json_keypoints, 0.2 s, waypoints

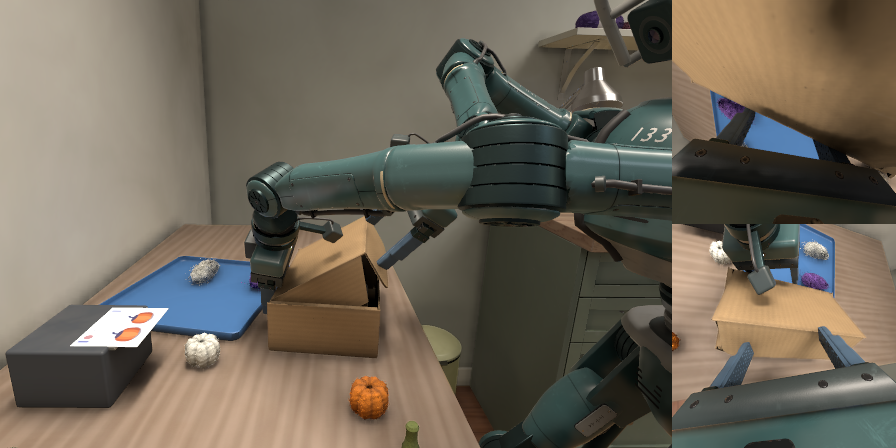R 463 25 155, 63 -22 -75, 21 -88 43, 91. L 633 18 55, 12 -45 -89, 5 89 -44, 76. Base. Camera 476 635 337, 9 -96 -26, -99 -10 2
{"right": {"points": [387.6, 50.8, 244.3, 451.3, 73.7, 130.6, 475.0, -23.8, 178.7]}, "left": {"points": [618.9, 71.3, 161.7, 635.4, 60.5, 34.0, 630.4, -25.1, 76.5]}, "base": [0.0, 0.0, 0.000]}

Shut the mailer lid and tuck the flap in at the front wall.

{"right": {"points": [390.9, 41.4, 239.4, 456.0, 68.9, 127.5, 493.3, -20.2, 182.8]}, "left": {"points": [618.2, 71.4, 161.0, 634.4, 60.6, 33.3, 629.6, -25.0, 75.8]}}
